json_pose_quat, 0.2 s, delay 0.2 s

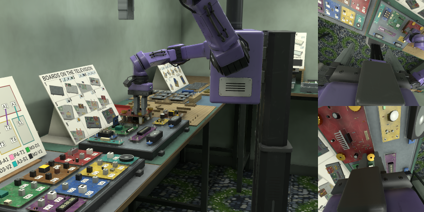R 416 -120 896, 0 0 -100, -96 28 0, 21. L 407 196 1287, 0 0 -100, 0 -100 0, 94. Base. Camera 133 1513 1275, 12 -97 -21, -99 -13 1
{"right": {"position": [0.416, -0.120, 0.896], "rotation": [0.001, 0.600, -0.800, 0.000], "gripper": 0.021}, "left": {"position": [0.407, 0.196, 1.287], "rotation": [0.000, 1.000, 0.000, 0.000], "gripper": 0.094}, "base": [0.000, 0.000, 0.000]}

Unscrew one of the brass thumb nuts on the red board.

{"right": {"position": [0.417, -0.119, 0.895], "rotation": [0.001, 0.609, -0.793, 0.000], "gripper": 0.000}}
